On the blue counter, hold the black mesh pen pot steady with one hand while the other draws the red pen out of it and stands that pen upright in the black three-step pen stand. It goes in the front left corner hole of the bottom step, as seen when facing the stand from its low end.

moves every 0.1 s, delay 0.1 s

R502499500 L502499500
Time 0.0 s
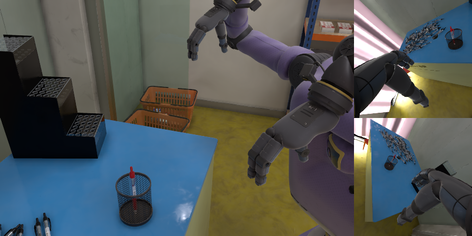C532 R521577461501600500411501454083t517489604i526592607m507592607e554584525 L542587355500600500588501547082t517511604i526408607m507408607e601553299

Lt500502499i500498499m500498499
Lt500508497i500492496m500492496
R501498499 Lt499513492i500485491m500485491
Lt498516489i500486490m500485489
Lt499512490i500487490
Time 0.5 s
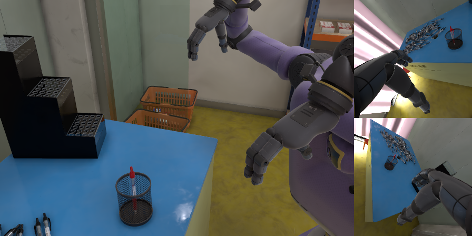C532 R521577461501600500411501454083t517489604i526592607m507592607e554584525 L542588355500600500588500547082t516524597i526395599m507395599e601553299

Lt499507493m500492493
hold
Lt501502498i500498498m500498498
Rt500501500i500499500m500499500 L501499499t502501499
R499500495t500511501i500488500m500488500 L497502500502499502500
R494504488500501500500 L490508503506498505500
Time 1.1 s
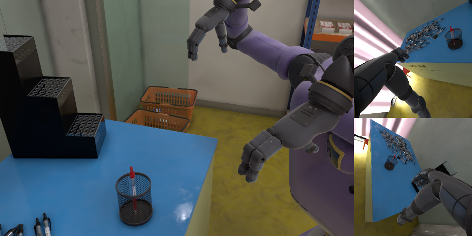C532 R521577461501600500411501454083t517489604i526592607m507592607e554584525 L542588355500600499588500547082t516531590i526387592m507387592e601553299

R487508477500503500500t500515501i500489500m500489500 L483514505510497507500
R481512467500504501500t500513500i500489500m500489500 L479518506513496509500
R478514462500504501500t500513500i500488500m500488500 L477519507514496510500
R477515460500504501500t500505500i500488500m500488500 L477520508513496510500
R476515460500505501500t500504500i500495500m500495500 L477520508513496510500
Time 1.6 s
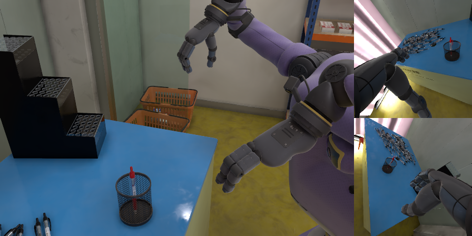C532 R512583448501600500409501458048t517509606i526573607m507573607e554571522 L532596358486597518585503552082t517531590i526387592m507387592e598562297

R476516459499505501500t500503500i500496500m500496500 L477520508514496511500
R476516458499504500500 L476520507514496511500
R476516459499504500500i500496499m500497499e478470460 L476520507514496510500e492527500
R476515459499504501500t501509499i500493498m500496499e477477457 L477520508514496510500e493527502
R476515459499504501500t500501500i500501500m500501500e477481453 L477520509513495511500
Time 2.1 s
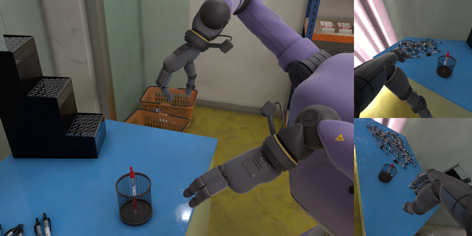C532 R499592426501600501406501466036t517514606i526565607m507565607e547549505 L517607363466585539580504560082t517531590i526387592m507387592e593576296

R477515459499505501500e477486451 L476521508513495511500
R477516459499505501500e476494451 L476520508514496510500
R477515459499504501500i500501500m500501500e473506454 L477520508514496510500
R477515460500504501500e470519457 L476521508514496511500
R479514464500504500500e472525462 L476520508513496511500
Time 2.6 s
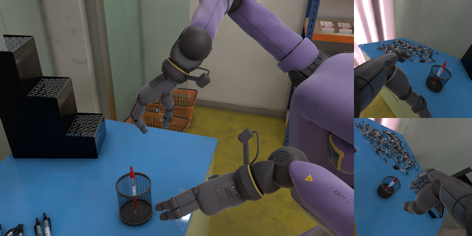C532 R483602402500600500403500475035t517515606i526566606m507566606e531546476 L501620368446562556574503568082t517531590i526387592m507387592e589598301

R483512469499504500500e477526468 L477519508513496510500
R488508477499503501500e485519475 L482515508511496508500
R492506485e490514482 L487512505508497506500
R496502491500501501500e494509488 L493506503505498504500
hold
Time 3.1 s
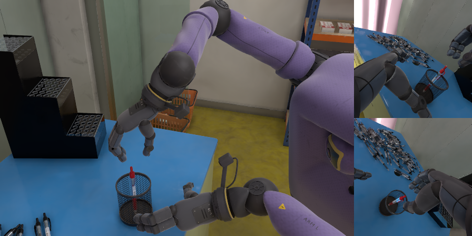C532 R475608389500600500402500481035t517515606i526566606m507566606e524555464 L490629372434542563569500572082t517531590i526387592m507387592e587612308

hold
L501498499
hold
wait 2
R502497500 L502497499
hold
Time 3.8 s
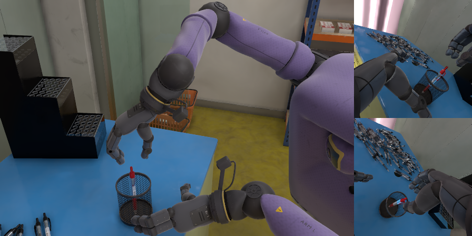C532 R475608389500600500402500481035t517515606i526566606m507566606e524555464 L490629373434541563569500572082t517531590i526387592m507387592e587612308

R502497500
hold
hold
R500507501t500505500i500495500m500495500 L494502508t500497503i500505504m500505504
R499515502499500499500 L486506516500500501500t500496504
R499519502t500501500i500499500m500500501 L481509522i500504504m500504504
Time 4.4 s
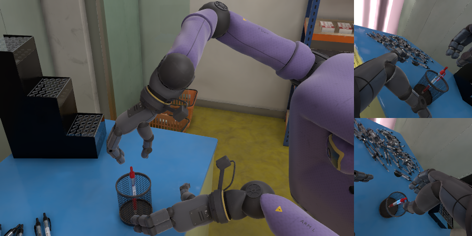C532 R475610389500600501402500481030t517517606i526563606m507563606e523556465 L488629375434541563569500572082t517530592i526390594m507390594e585613313

R500518501t500508499i500495499m500498500 L479511522t500497502i500503502m500503502e487502534
R501518500t499500500i500499500m500499500 L479511521t500498502i500502502m500502502e488500535
R501518500t500507498i500494498m500496499 L481510520t500500499i500502501m500501501e490501536
R502516499t500498500i500499500m500499500 L485509517t500495503i500507503m500504502
R502511499i500501500m500501500 L489506512t500499500i500501500m500501500
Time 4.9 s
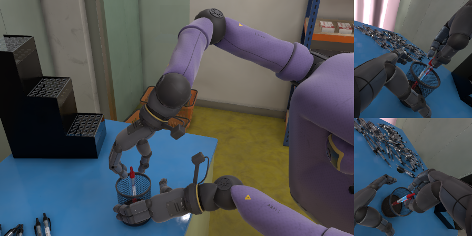C532 R474621389501600500402501481020t517523605i526559606m507559606e522560464 L476636386434540563569500572082t517526594i526394597m507394597e580614330

R502506499 L495503505t500496503i500504502m500502501
Lt500502500i500497499m500497499
Lt499500500i500501501m500499500
R502498500 Lt500502499i500497499m500497499
Rt500504500i500496500m500496500 Lt500498501i500504503m500504503
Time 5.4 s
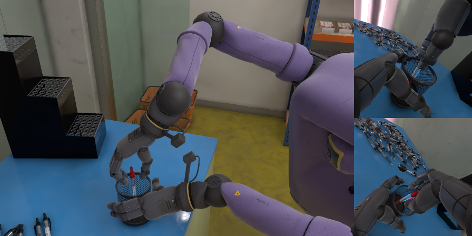C532 R474624389501600500402501481025t517520605i526561606m507561606e521561464 L474638388434540563569500572082t517524596i526395598m507395598e579614334

Lt500496503
Rt500504500i500496500m500496500 Li500505503m500505503
Rt500503500i500496500m500496500 Lt500497502i500505503m500505503
Rt500503500i500496500m500496500 L502498500t500498501i500505503m500505503
Rt500503500i500496500m500496500 Lt500497502i500504503m500504503
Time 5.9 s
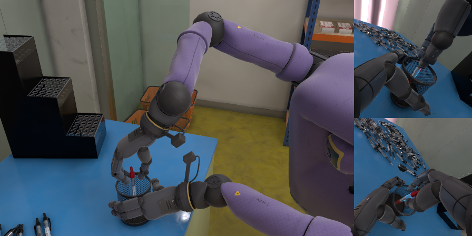C532 R474624389501600500402501481015t517525605i526555606m507555606e521561464 L474638388434540563569500572082t517520599i526401602m507401602e579614334

Rt500503500i500496500m500496500 Li500504503m500504503
Rt500503500i500496500m500496500 Lt500497502i500505503m500505503
Rt500503500i500496500m500496500 Lt500496502i500506502m500506502
Rt500503500i500496500m500496500 Lt500495503i500506501m500506501
Rt499500500i500496500m500496500 Lt500494503i500505500m500505500
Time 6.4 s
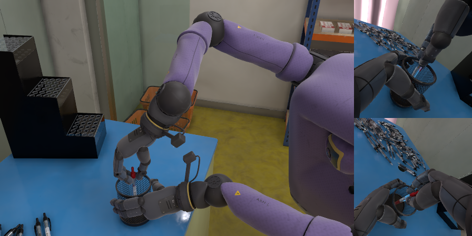C532 R474623389501600500402501481005t517529605i526549606m507549606e521561464 L474638389434540563569500572082t517515602i526409607m507409607e579614334

Rt500501500i500499500m500501500 Lt500494503i500505500m500505500
Rt500505498i500498498m500500499 Lt500494502i500505500m500505500
Rt501510497i500496498m500499499 Lt500499500i500505500m500500501
Ri500495497m500498499 Lt500495501i500502500m500501500
Ri500494498m500497499 Lt500492503i500505501m500503501
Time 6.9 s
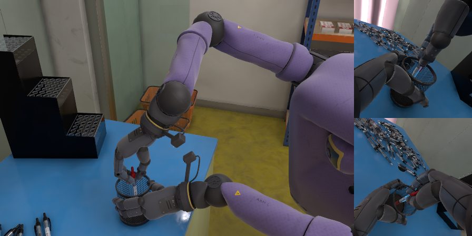C532 R474623389501600500402501481003t517530605i526548606m507548606e521561464 L474638388434540563569500572081t517510604i526413606m507413606e579614334

Ri500494497 Lt500488503i500508501m500504501
Li500508501m500505501
Rt500508498m500497499 Lt500489502i500511500m500507500
Lt500489502
Ri500493497
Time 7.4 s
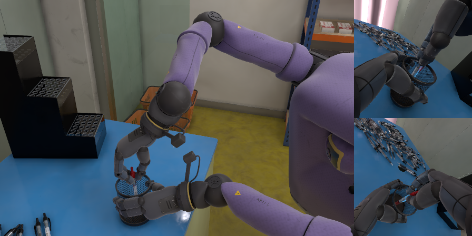C532 R474624389501600500402501481001t517531605i526548606m507548606e521561464 L474638388434540563569500572076t517506605i526415607m507415607e579614334

Rt501509497
Rt501510497m500496499
R501497500
R501488500
R501477500
R502468500
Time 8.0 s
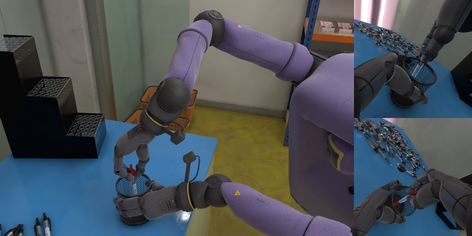C532 R474619389501600500402501481001t517531605i526548606m507548606e522559464 L474638389434540563569501572076t517506605i526415607m507415607e579614334

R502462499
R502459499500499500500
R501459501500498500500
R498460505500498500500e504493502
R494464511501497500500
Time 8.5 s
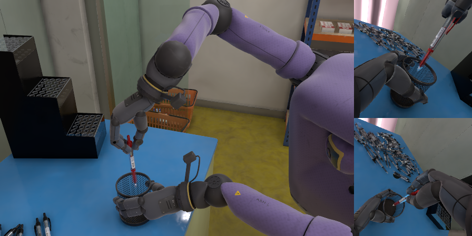C532 R474600390501600499402500479001t517531605i526548606m507548606e525553465 L474638389434540563569500572076t517506605i526415607m507415607e579614334

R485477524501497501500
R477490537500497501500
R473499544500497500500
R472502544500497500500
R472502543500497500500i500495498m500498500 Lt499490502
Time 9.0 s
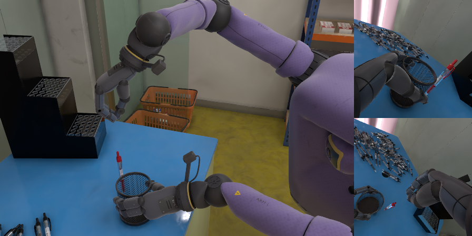C532 R462593407501600500404500474000t517536604i526545605m507545605e527554475 L474638389434540563569500572076t517506605i526415607m507415607e579614334

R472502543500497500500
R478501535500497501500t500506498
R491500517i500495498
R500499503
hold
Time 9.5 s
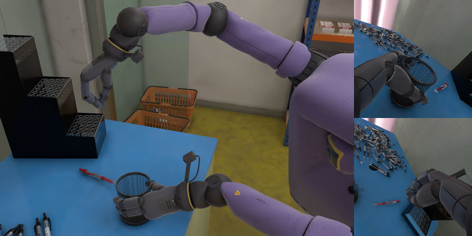C532 R452595423500600500405500469000t517536604i526544605m507544606e527559484 L474638389434540563569500572076t516507605i526415607m507415607e579614334

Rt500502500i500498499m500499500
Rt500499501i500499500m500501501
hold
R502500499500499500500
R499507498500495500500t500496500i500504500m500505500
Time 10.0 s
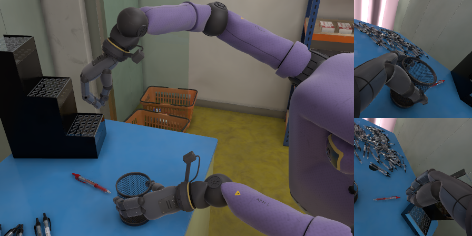C532 R452595423500600500405500469000t517534605i526545606m507545606e527559484 L474638388434540563569500572076t516507605i526415607m507415607e579614334

R497515496500490500500t500487501i500514501m500513501
R495522494500486500500t500482500i500519500m500515500
R494526493500484500500t500485500i500516500m500514500
R493527493500484501500t500491500m500509500
R493527492500483501500
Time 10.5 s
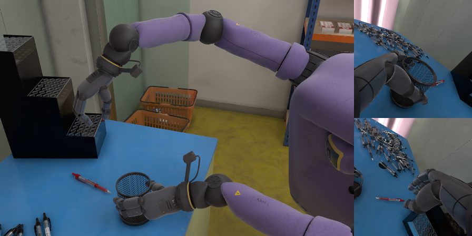C532 R448606421501600500414501448029t517518606i526563607m507563607e524565483 L474638389434540563569500572076t516507605i526415607m507415607e579614334

R494527493500483500500m500502500
R494527493500483500500
R494528493500483501500e491518482
R494529493500484501500e492516479
R495531494500487500500e493518478
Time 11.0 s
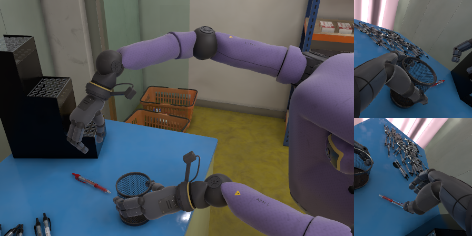C532 R444622417500600500435500424035t517515606i526566607m507566607e520575477 L474638389434540563569500572076t516507605i526415607m507415607e579614334

R496533494500490500500e493518477
R498533495500494501500e495512480
R499531497e497507482
R500522499e498505485
R502514500e497505489
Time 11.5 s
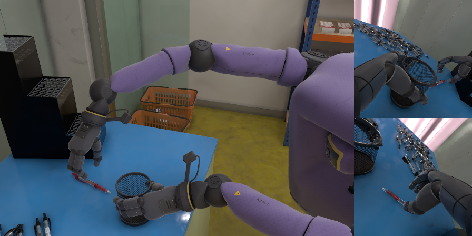C532 R441641415500600500445500416035t517515606i526566607m507566607e517581466 L474638388434540563569500572076t516507605i526415607m507415607e580614334

R503506500e499503494
hold
hold
R502498500
R502499500t500505500i500495500m500495500
R501504502t500505499i500497499m500498499e499505493
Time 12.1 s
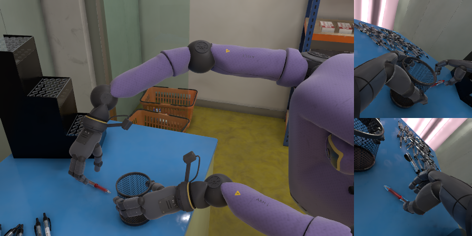C532 R441643415500600500445500416035t517515606i526566607m507566607e517581466 L474638389434540563569500572076t516507605i526415607m507415607e579614334

R501510504500499500500t500504500i500496500m500496500e498506489
R501511503t500504500i500498500m500499500e498506488
R502509502t500501500i500498500m500498500e499504490
R502504501t500503499i500497499e499504492
Rt500499500i500499500
